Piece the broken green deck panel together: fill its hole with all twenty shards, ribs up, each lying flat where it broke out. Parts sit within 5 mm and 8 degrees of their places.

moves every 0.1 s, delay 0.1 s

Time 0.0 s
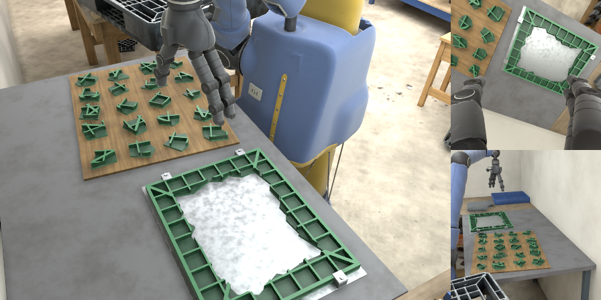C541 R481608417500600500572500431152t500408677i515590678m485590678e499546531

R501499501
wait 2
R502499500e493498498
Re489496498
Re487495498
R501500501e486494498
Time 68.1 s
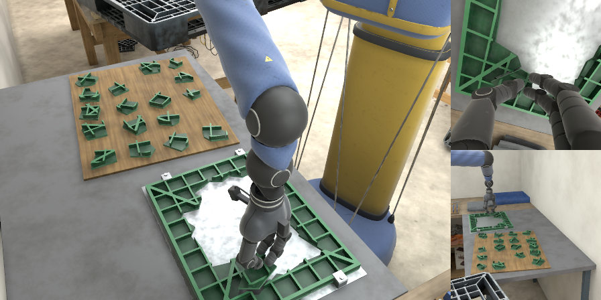C541 R517676369502600502572497570002t500486677i515515679m485506675e487549463

hold
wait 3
R501499501
hold
hold
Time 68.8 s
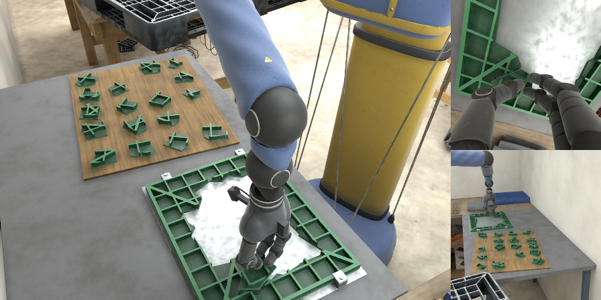C541 R516677369502600502572497570002t500486677i515515679m485506675e487549463

R502498501
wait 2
R502499500
R503500500
R503501501
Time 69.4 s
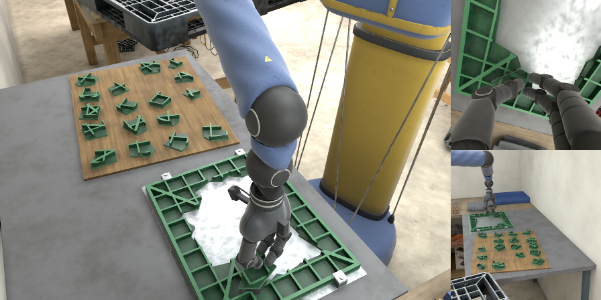C541 R517677369502600502572497570002t500486677i515515679m485506675e486549463

R502502501
R501504500
R501505500
R501506500
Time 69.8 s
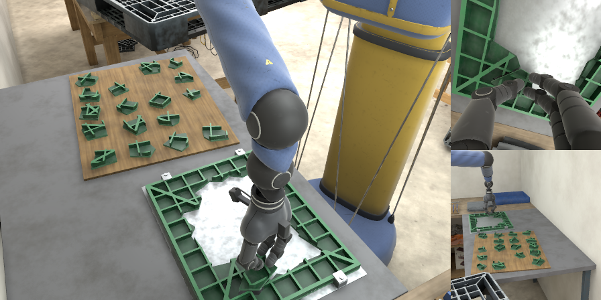C541 R517678369502600502572497570002t500486677i515515679m485506675e487550463

R502506500
R502505501
R502504501
R502503500
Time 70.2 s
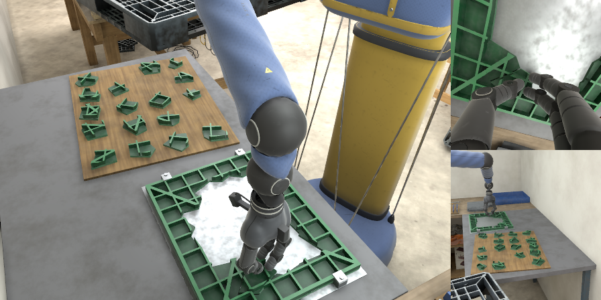C541 R517681369502600502572497570002t500486677i515515679m485506675e488552463

R502501499
R502500499
R502499499
R501499499
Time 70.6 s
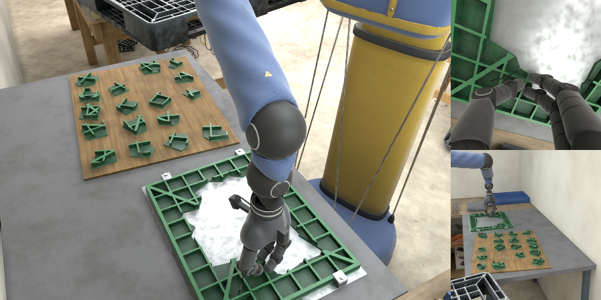C541 R517683369502600502572497570002t500486677i515515679m485506675e488553463

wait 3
Rt500504499i500494498m500499500
Rt500501500i500499500m500499500
Rt500498500i500502500m500502500
Rt500497500i500503500m500503500
Rt500496500i500504500m500505500
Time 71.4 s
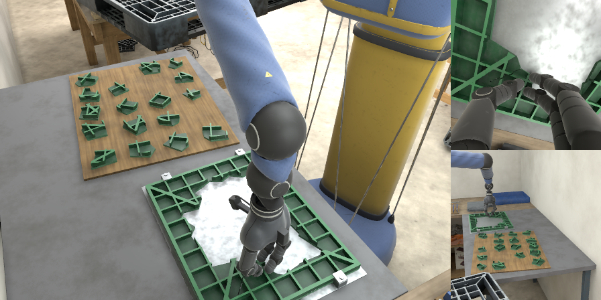C541 R517683369502600502572497570003t500485677i515516679m485506675e488553463

Rt500492500i500507499m500510501
Rt500492500m500511502
Rt500495500m500509502
Rt500499500i500501500m500506502
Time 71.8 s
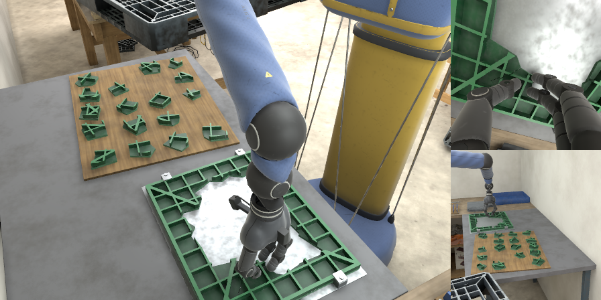C541 R517683369502600502572497570018t500478677i515522678m485515676e488553463

Ri500499500
R502498501
R502497501m500501500
R501496500i500499500m500501500
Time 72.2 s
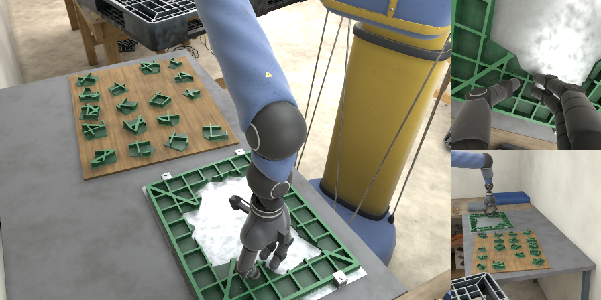C541 R517683369502600502572497570022t500477677i515522678m485520678e488553463

R501493500
R501490500
R501487500
R501487501
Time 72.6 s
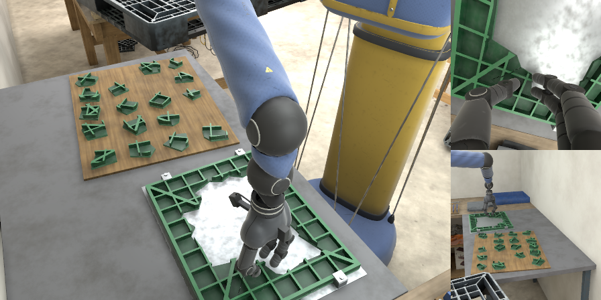C541 R517680369502600502572497570022t500477677i515521678m485521678e488552463

R501489501
R501492500501500500500
R501495500
hold
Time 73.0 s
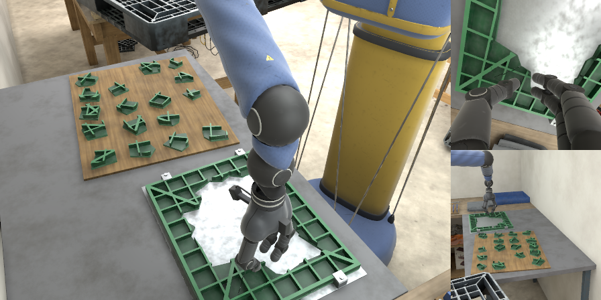C541 R517676369502600502572497570022t500477677i515521678m485521678e487549463

hold
R502498500
hold
hold
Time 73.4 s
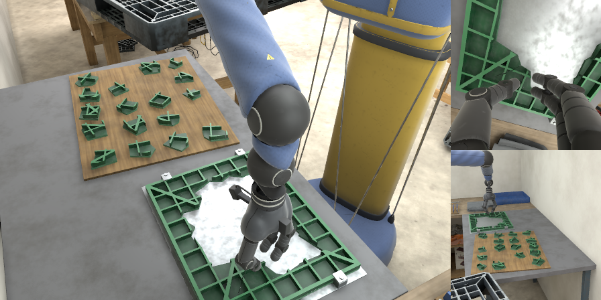C541 R517675369502600503572497570022t500477677i515521678m485521678e487549463

R501499501
hold
R500496502t500492500i500508500m500509500
R499489504500501500500t500484500i500517500m500517500e497493501
R494485512500502500500t500484500m500517500
R488486522500503500500i500511500m500511500
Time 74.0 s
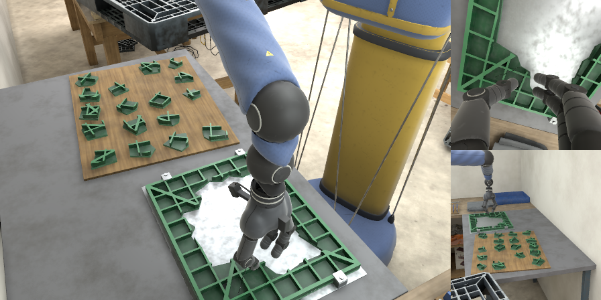C541 R517673370502600503572497569035t500470677i515528678m485528678e486547464

R481489531500505500500
R476494538500506500500
R473497543500507500500
R472499546500509500500
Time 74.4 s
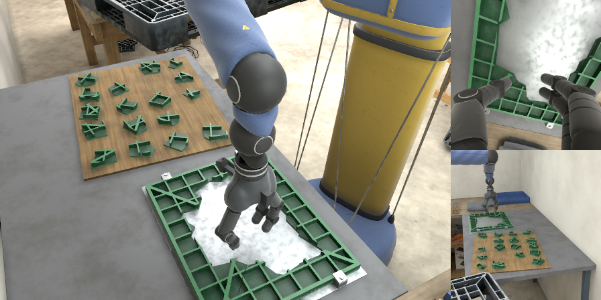C541 R508669383501600502577498564056t500460677i515538678m485538678e472544476

R473499545501509500500e469498540
R473499545501509500500
R472498545501510500500
R472500546500511500500
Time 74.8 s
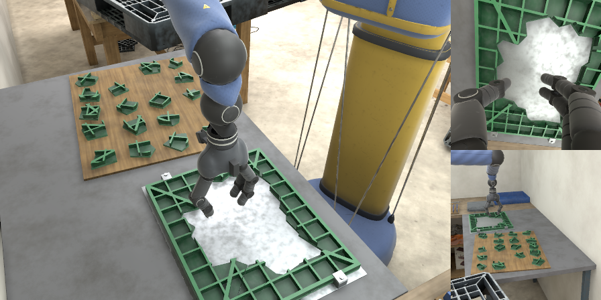C541 R496669403501600501585498553056t500460677i515538678m485539678e457543494

R472499545500511500500
R471499546501512500500e477499547
R473499545501512500500e480497545
R472499545501512500500
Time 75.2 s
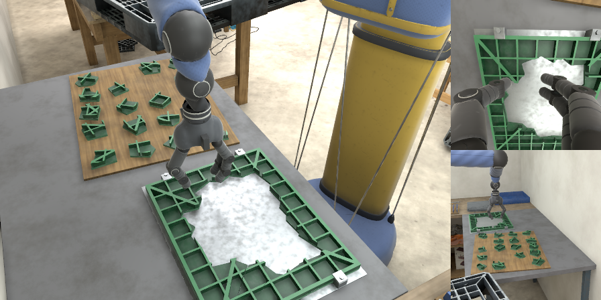C541 R482669423501600500593499537056t500460677i515538678m485539678e445543516

R472498545500512500500
R472498545500512500500
R472499546501513500500
R472499546501513500500e490498548
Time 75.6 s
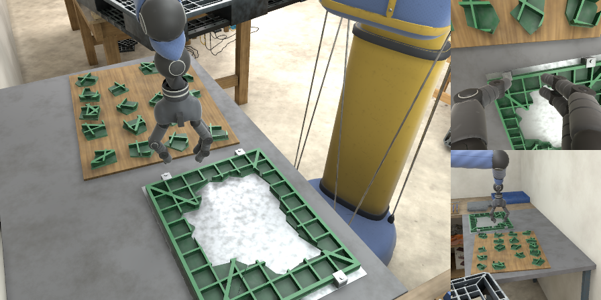C541 R470669444501600500598499519056t500460677i515538678m485539678e438543539

R472499545500512501500e492497548
R472499545500512501500e494499549
R472499545501512500500e496500549
R472498545501511500500e498500548
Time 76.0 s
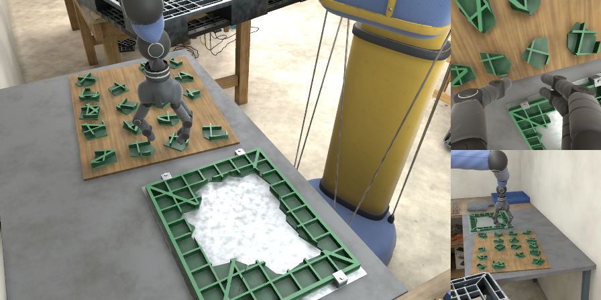C541 R457669464501600500600499500056t500460677i515538678m485539678e434542561

R472498545500511501500e500500548
R472499546500511501500e502499549
R472499545500510500500e503498546
R472499545500509500500e505498544
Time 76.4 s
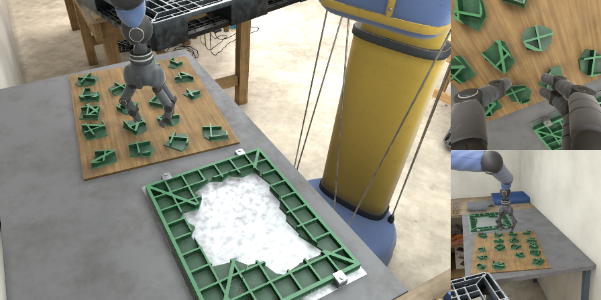C541 R443669485500600500598500482056t500460677i515538678m485539678e434541583

R473498545501509500500e507501545
R473497543501509501500e507497539
R476500540500507501500e508500536
R478499535500505501500e508500532
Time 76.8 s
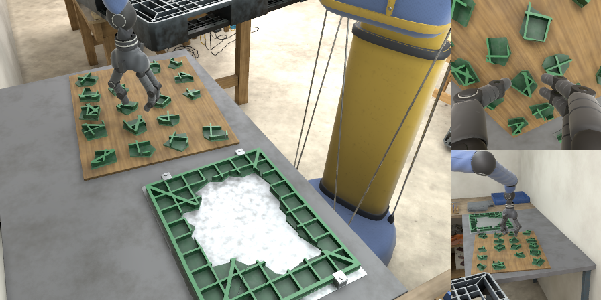C541 R431669505500600500595500469056t500460677i515538678m485539678e437540603

R481501531500505500500
R485505525500504500500
R490506517501502501500
R495508510501501501500
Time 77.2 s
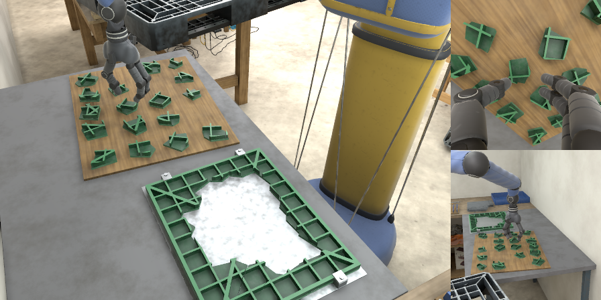C541 R422670519501600499592499462056t500460677i515538678m485539678e440540615

R499508504
R501505501
R501502500
R502500500
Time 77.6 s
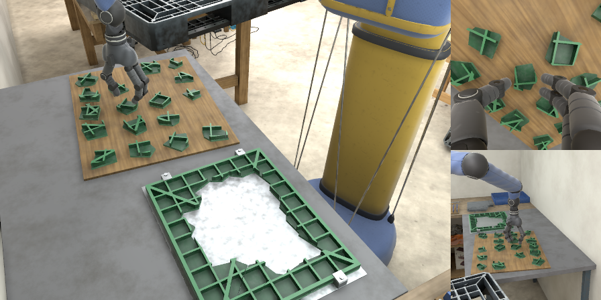C541 R420674522500600500592500461056t500460677i515538678m485539678e440541616

R502499500
hold
hold
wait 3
R502499499
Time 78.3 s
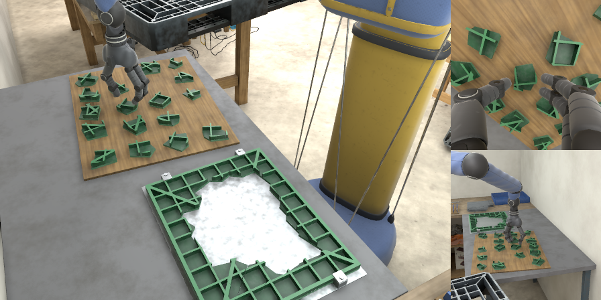C541 R420675522500600500592500461056t500460677i515538678m485539678e440541616

hold
hold
hold
R502502500500501500500
R501506501
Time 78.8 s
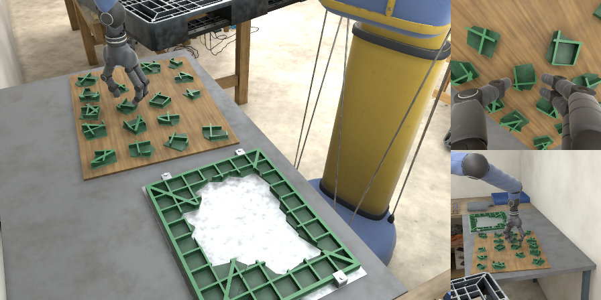C541 R420675521500600500592500461056t500460677i515538678m485539678e440541616

R501509501
R502510501
R502508501
R501506500
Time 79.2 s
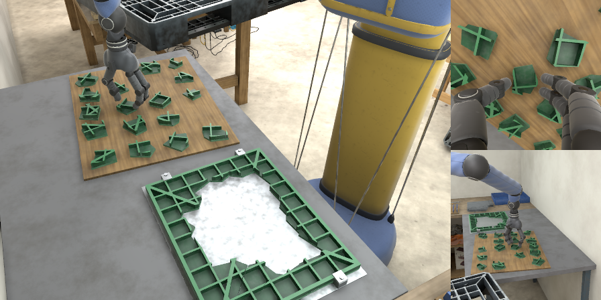C541 R420679522500600500592500460056t500460677i515538678m485539678e440543615

R501503500
R501501500
hold
R502499500
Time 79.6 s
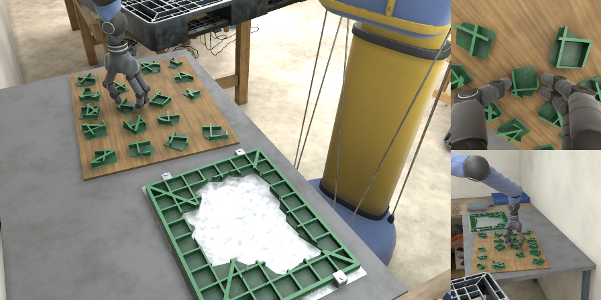C541 R420682522500600500592500460056t500460677i515538678m485539678e440544614

hold
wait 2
Rt500506500i500495500m500495500
R502498501
Ri500495500m500495500
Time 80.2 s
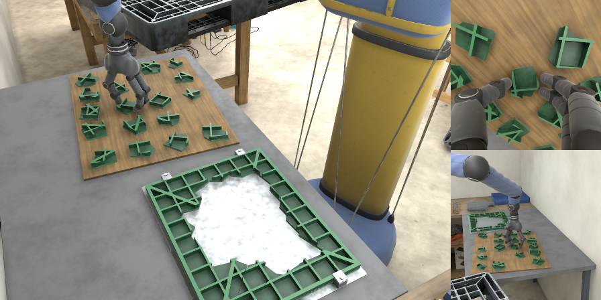C541 R420682522500600500592500460052t500462677i515537678m485537678e440544614

Rt500506500i500495500m500495500
Rt500501500i500495500m500499500
Ri500499500
Rt500505498i500497499m500497499
Rt500510497i500495498m500494498
Rt500512497i500493498m500491498
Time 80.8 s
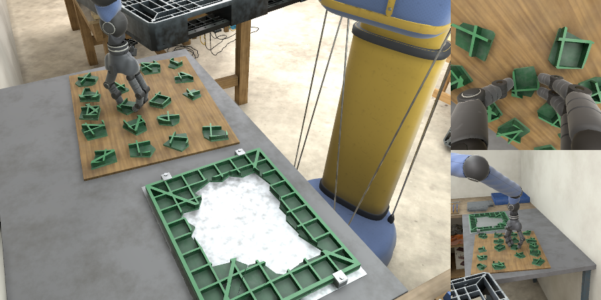C541 R420682522500600500592500460046t500465677i515532678m485534678e440544614

Ri500492498
R501497500
R501495500
R501493500
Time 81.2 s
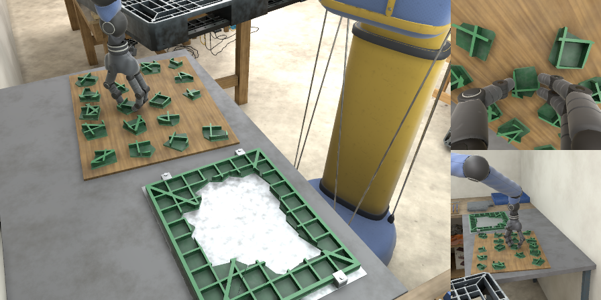C541 R420681522500600500592500460043t500467676i515532678m485533678e440544614

R502490500e500496501
R502488500e500493502
R501486500
R501486500500500499500
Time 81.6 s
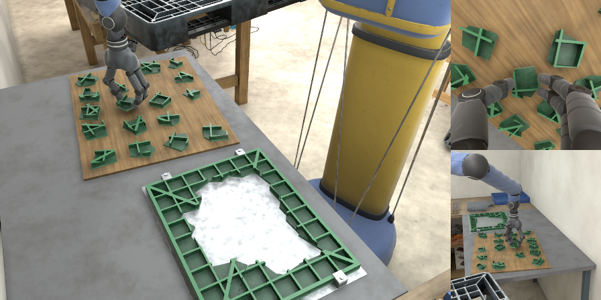C541 R420678522500600500592500460043t500467676i515532678m485533678e440542615

R501486500
R501490500
R502495499
hold
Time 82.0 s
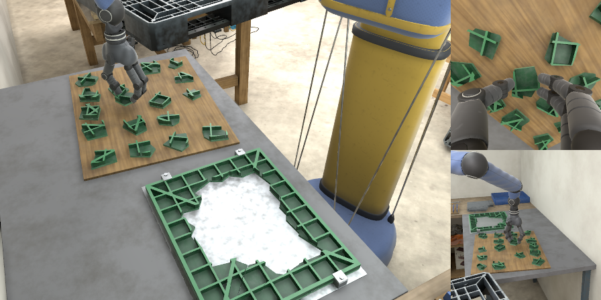C541 R420673522501600500592499460043t500467676i515532678m485533678e441540617

hold
hold
R503492497500499500500
R506487492500497500500
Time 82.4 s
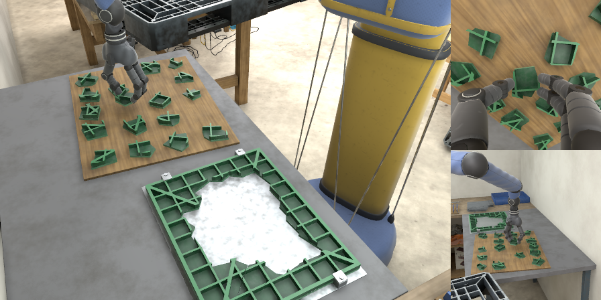C541 R420673522501600500592499460043t500467676i515532678m485533678e440540616

R511487483500494501500
R515490474500492501500
R520493464500489500500
R523496458500486500500e491500463
